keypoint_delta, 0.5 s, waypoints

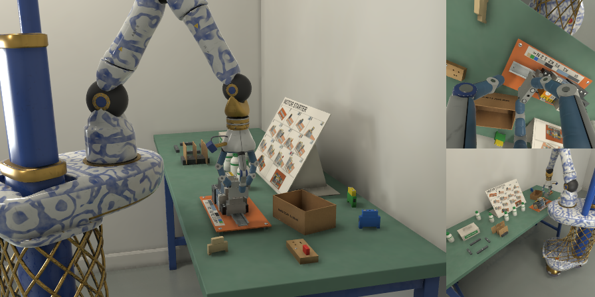R 33 389 1212, 0 100 2, -16 -2 99, 49, tips 0 -40 147, 25 14 146, -26 14 146. Base. Camera 516, -1 24 97, 100 2 0

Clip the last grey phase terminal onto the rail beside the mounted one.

R502538494502500514502501483t500500500i490498497m510499497 B500500500
